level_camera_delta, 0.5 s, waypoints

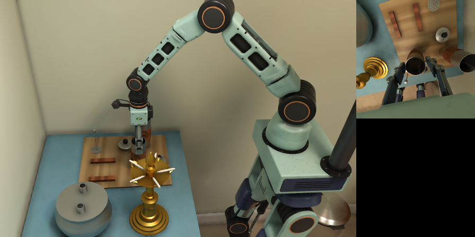R -93 904 1009, 0 100 0, -13 0 99, 66. Base. Camera 1053, 4 61 79, 100 -6 0

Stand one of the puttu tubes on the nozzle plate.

R500500500500500500477 B500500500
